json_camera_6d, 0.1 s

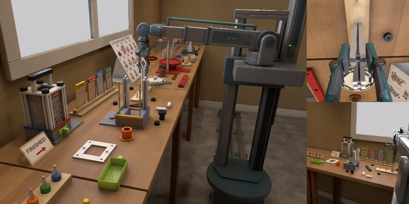R -57 -183 1454, -1 93 37, -97 -11 23, 26. Base. Camera 508, 2 -93 -37
{"arm": {"position": [-0.057, -0.183, 1.454], "rotation": [-0.249, 0.354, -0.901, -0.968, -0.105, 0.226], "gripper": 0.026}, "base": [0.000, 0.000, 0.000]}

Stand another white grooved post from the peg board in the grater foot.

{"arm": {"position": [-0.057, -0.184, 1.454], "rotation": [-0.249, 0.354, -0.901, -0.968, -0.106, 0.226], "gripper": 0.012}, "base": [0.000, 0.000, 0.000]}
